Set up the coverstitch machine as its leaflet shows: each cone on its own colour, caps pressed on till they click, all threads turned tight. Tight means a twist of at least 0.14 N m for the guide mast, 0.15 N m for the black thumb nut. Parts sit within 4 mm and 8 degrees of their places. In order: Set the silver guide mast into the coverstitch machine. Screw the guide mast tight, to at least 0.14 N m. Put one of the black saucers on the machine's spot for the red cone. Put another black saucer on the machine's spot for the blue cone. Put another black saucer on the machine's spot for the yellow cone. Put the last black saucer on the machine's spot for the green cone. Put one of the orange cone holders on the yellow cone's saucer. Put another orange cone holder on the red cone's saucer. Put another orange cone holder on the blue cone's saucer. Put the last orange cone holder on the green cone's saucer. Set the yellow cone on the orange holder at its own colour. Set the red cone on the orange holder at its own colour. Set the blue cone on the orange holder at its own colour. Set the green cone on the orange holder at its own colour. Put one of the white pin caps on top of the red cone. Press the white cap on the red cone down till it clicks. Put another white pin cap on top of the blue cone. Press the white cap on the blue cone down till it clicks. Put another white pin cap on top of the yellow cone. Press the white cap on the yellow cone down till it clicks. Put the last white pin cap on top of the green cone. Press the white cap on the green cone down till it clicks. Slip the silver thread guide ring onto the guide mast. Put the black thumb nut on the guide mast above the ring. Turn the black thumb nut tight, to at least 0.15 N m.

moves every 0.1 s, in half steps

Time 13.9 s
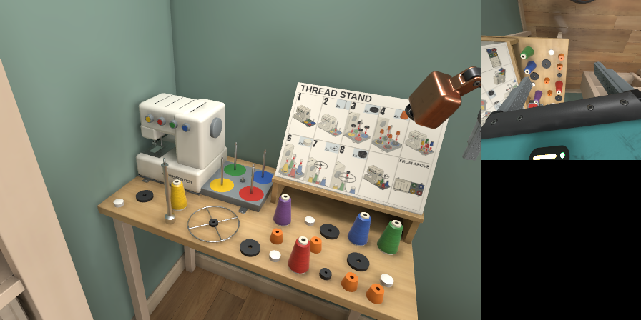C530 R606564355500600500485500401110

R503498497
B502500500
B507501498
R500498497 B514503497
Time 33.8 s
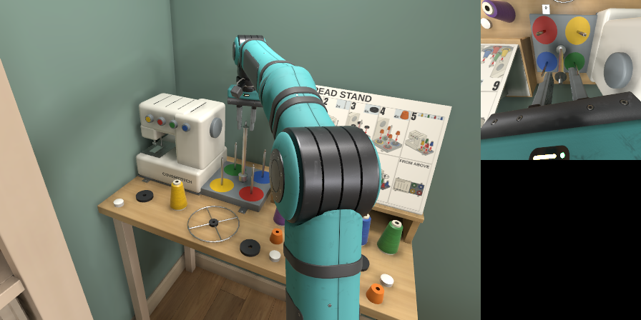C530 R509599467500600499400500506028

R502496496501360502500
R502496496501360502500
R502498496500360500500
R500498497500360500500
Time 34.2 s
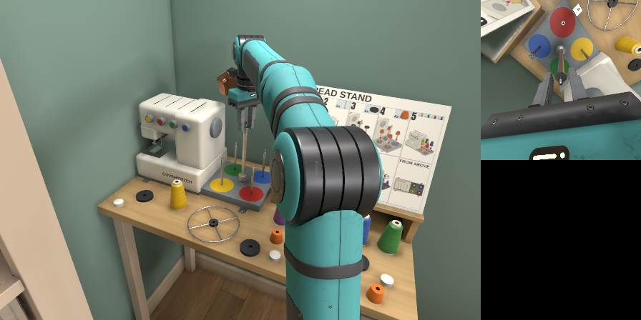C530 R509599467500600500429500430028

R500498497500360500500
R502496499501360502500
R502496499500360500500
R502496499500360500500
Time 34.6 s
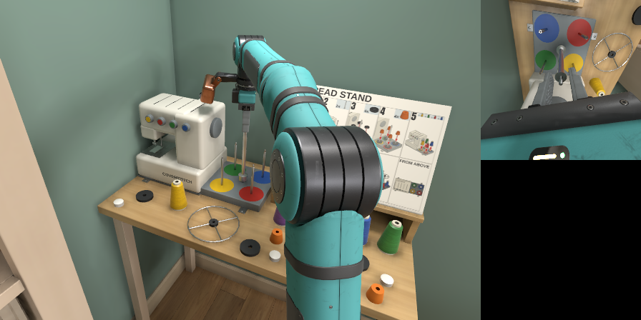C530 R509598467500600501504500400028

R500496497500360500500
R500496497498360501500
R502496496498360501500
R502498499500360500500
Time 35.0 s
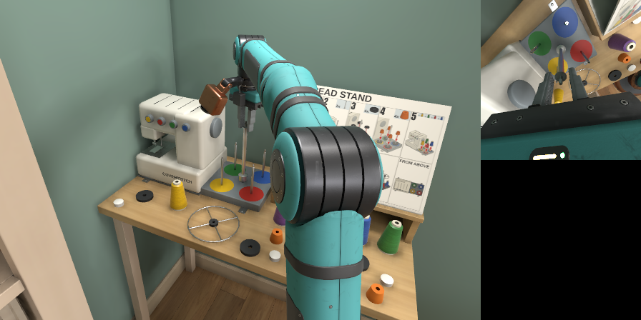C530 R509598467500600500577500436028

R502498499500368500500
R500496497500406500500
hold
hold
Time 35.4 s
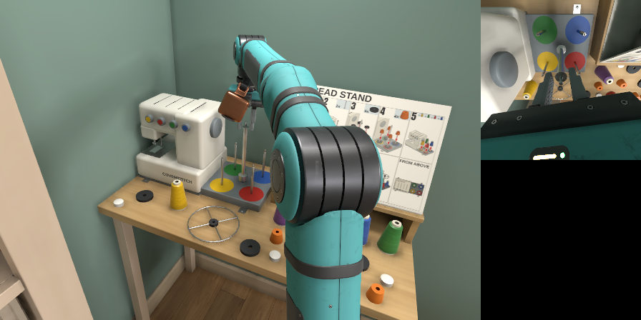C530 R508598467499600500598501483028

hold
hold
R503496497500500500472
hold
hold
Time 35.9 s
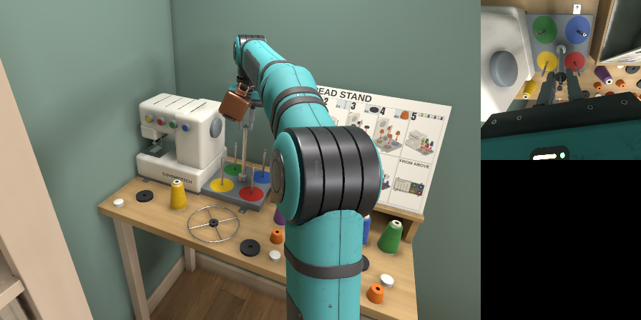C530 R509598467499600500599500483019

hold
R500498497502524499500
R500498497502570499500
R500498497500610500500
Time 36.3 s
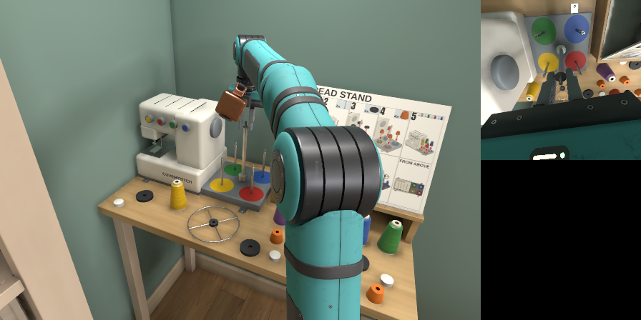C530 R509598467500600500595500469019

R502498499500632500500
R502498499500638500500
R500498497500640500500
R500498497500640500500
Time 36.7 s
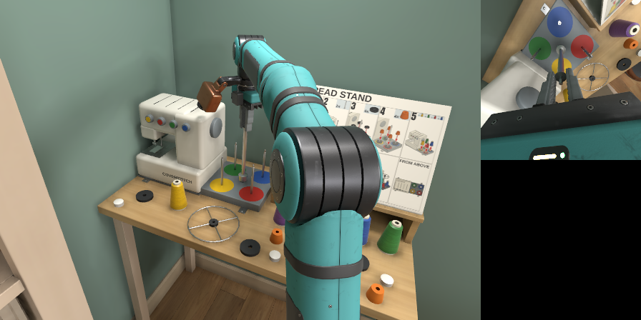C530 R509598467500600500544500410019

R500498497500640500500
R502498496500640500500
R502498496500640500500
R500498497500640500500
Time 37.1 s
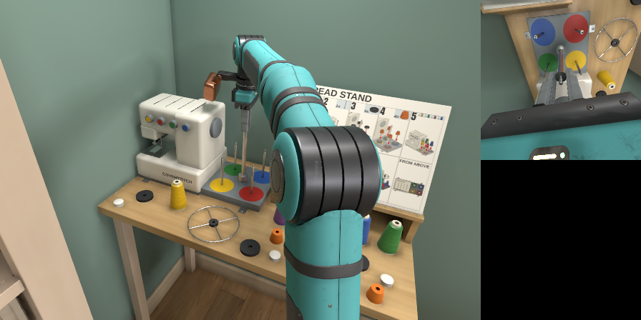C530 R509598467500600500463500407019

R502498499500640500500
R500498497500640500500
R500498497502640499500
R500498497502640499500
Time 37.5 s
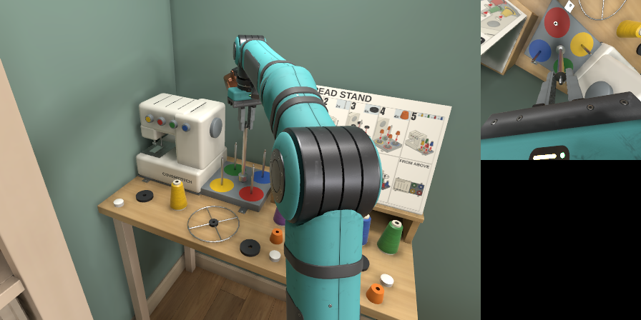C530 R509599467500600500406500465019

R502498499500640500500
R502498499500640500500
R502498499500640500500
R500498497499616498500
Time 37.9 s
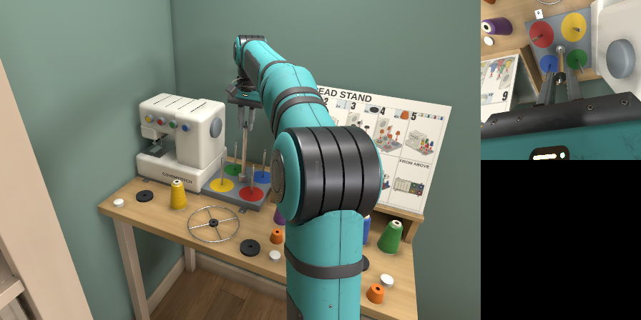C530 R509599467499600500411499546019

R500498497499572498500
hold
hold
hold
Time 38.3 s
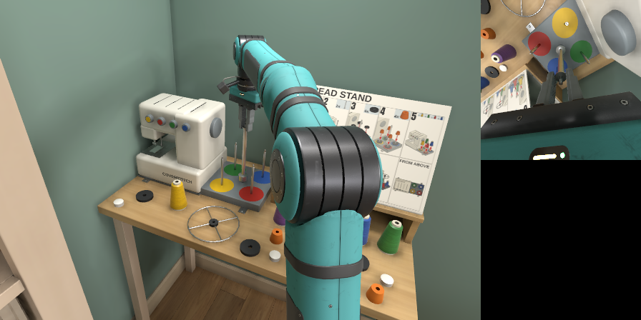C530 R508599467500600500430500571019

hold
R503498497500500500510
R503498497500500500509
hold
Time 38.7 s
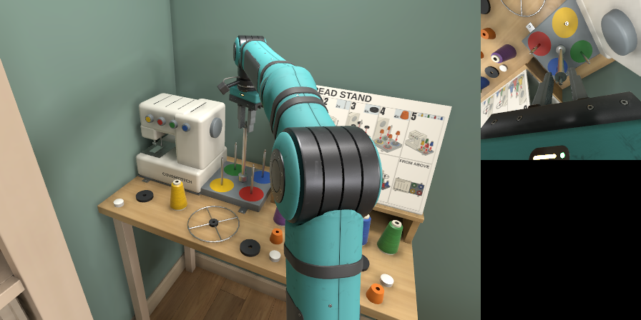C530 R509599467500600500430500571028

hold
R500496497502476499500
R500496497502430499500
R500496497500390500500
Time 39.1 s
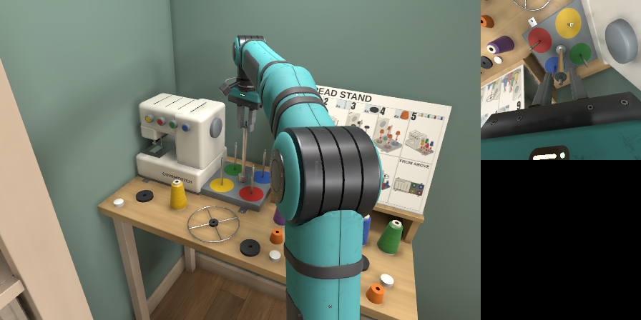C530 R509599467500600500416500554028

R500496497500368500500
R500496497500362500500
R500496497501360502500
R502496496501358502500
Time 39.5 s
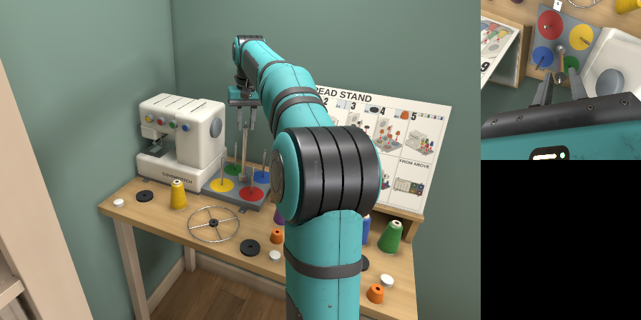C530 R508599467500600500403500475028

R503498497501360502500
R503498497500360500500
R502498499500360500500
R500496497500360500500
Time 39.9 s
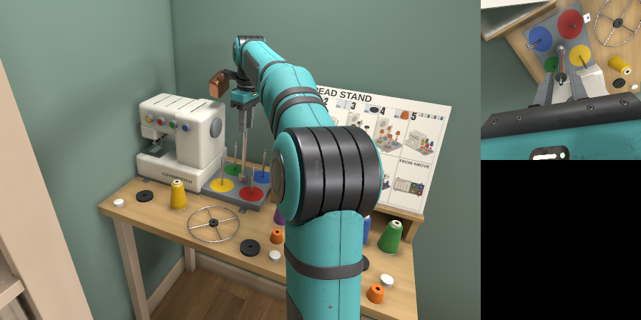C530 R509599467500600500454500411028

R500496497500360500500
R500496497500360500500
R502496499498360501500
R502498499498360501500
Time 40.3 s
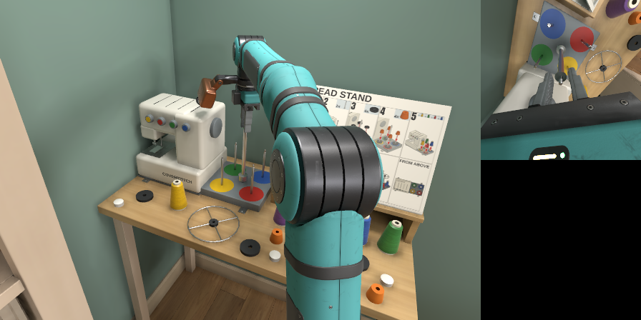C530 R509599467500600500535500406028

R502498499500360500500
R500498497500360500500
R500496497500360500500
R500496497500384500500
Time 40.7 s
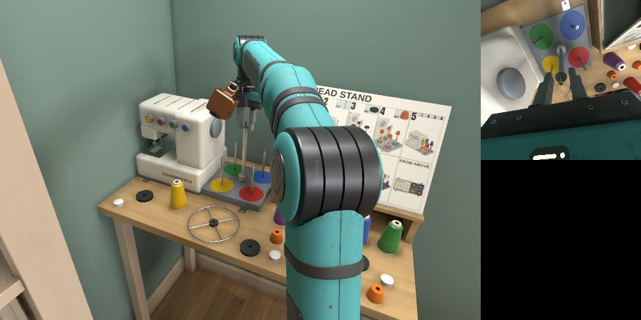C530 R508599467500600500593501463028

R503496497500430500500
R502496496
hold
hold
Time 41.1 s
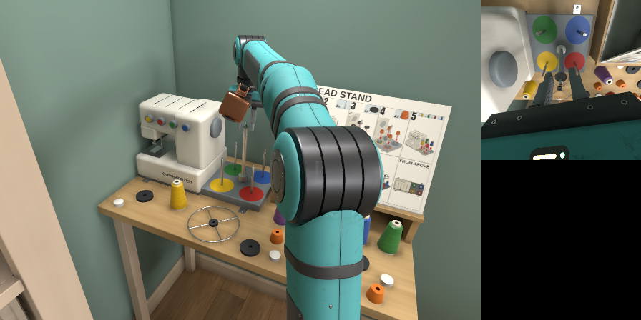C530 R509599467500600500598500483028

R500496497500500500472
hold
hold
hold
R502496499500508500500
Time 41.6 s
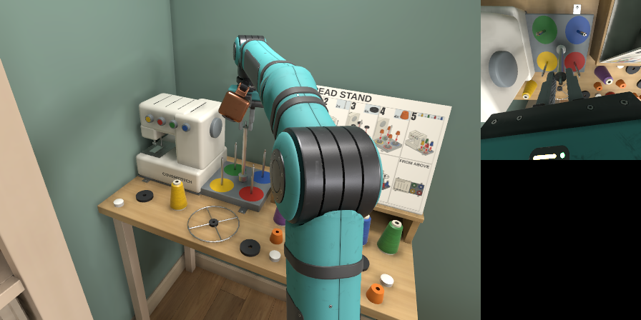C530 R509599467500600500599500483019

R502496499500546500500
R502498499500590500500
R500498497500624500500
R500498497500636500500
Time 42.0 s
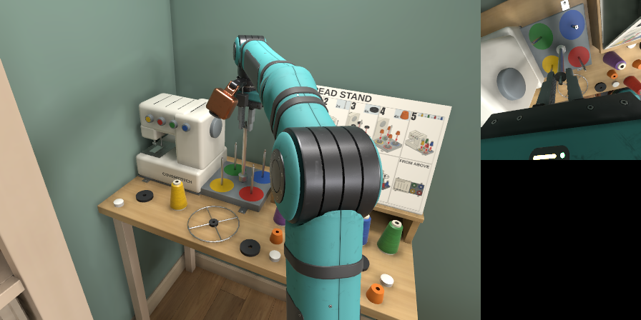C530 R508599467500600500583500444019

R500498497500640500500
R503498497500640500500
R503498497500640500500
R503498497500640500500
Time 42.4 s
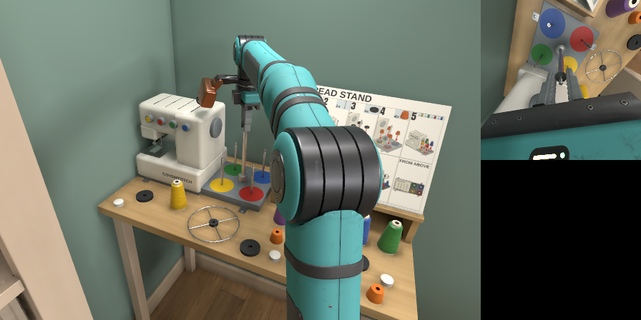C530 R509599467500600500514500401019

R500498497500640500500
R500498497500640500500
R500498497500640500500
R500498497500640500500
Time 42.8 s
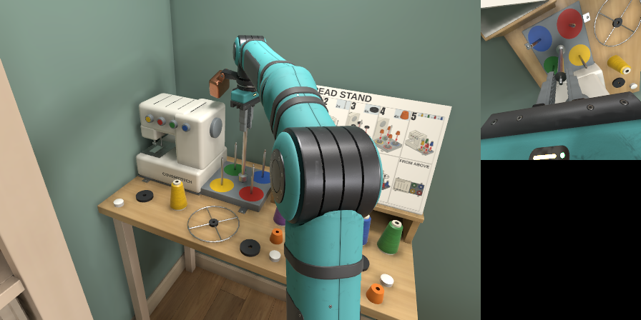C530 R509599467500600500436500423019

R502498496500640500500
R502498496500640500500
R500498497500640500500
R500498497500640500500
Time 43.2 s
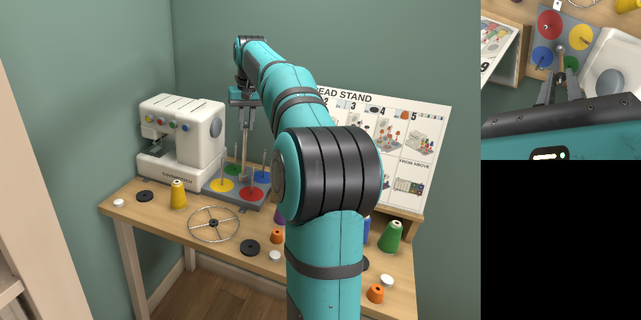C530 R509599467500600500400500496019

R500498497500642500500
R500498497500634500500
R502498499500594500500
R500498497500548500500
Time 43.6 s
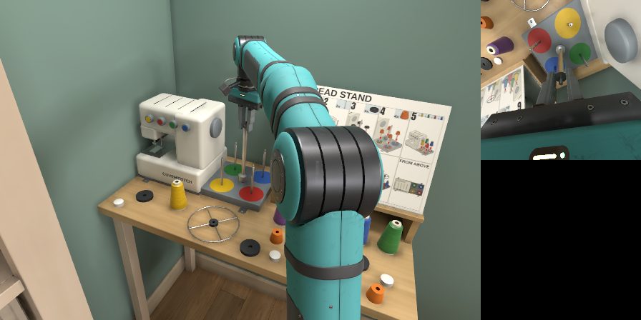C530 R509599467500600501425500566019

hold
hold
hold
R500498497500500500510
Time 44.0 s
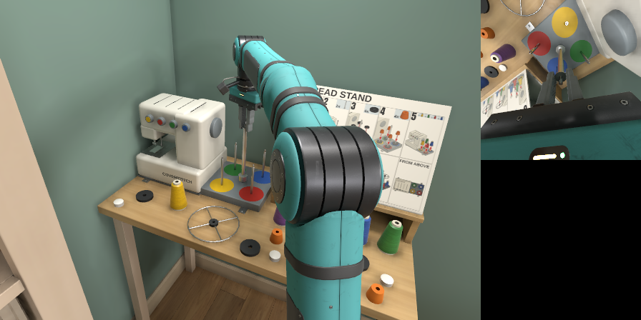C530 R509599467500600501430500571019

R502498499500500500509
hold
R503496497
R502496496500492500500
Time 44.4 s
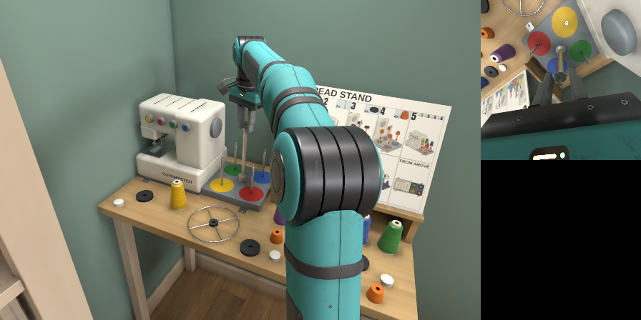C530 R509599467500600500430500571028

R502496496500454500500
R500496497500410500500
R500496497500376500500
R500496497500364500500
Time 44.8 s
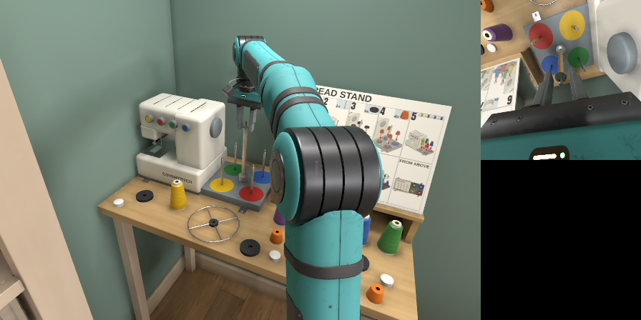C530 R508599467500600500407500536028

R502496496500360500500
R503496497500360500500
R503496497500360500500
R502498499500360500500
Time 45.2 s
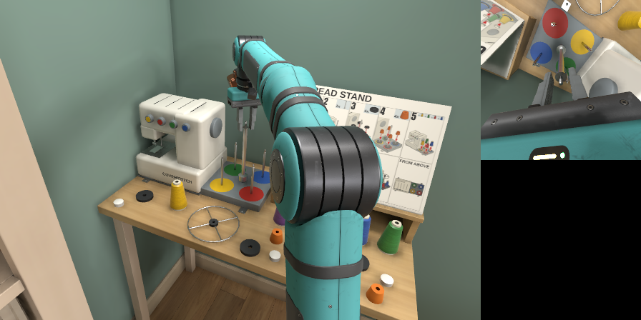C530 R509599467501600500410500455028

R500498497498360501500
R500498497498360501500
R500496497500360503500
R500496497501360502500
